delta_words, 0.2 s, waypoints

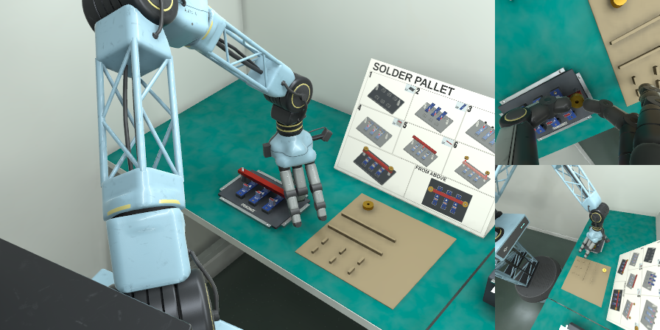R 47 968 1153, 2 100 -5, 29 -5 -96, 18, tips 0 -22 158, 30 111 167, 0 19 161, -30 110 169. Camera 1022, -4 61 79, 100 6 0

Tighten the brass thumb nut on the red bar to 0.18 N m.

R down 1 cw 4 close 15t500512494i500492505m500481489r500497501
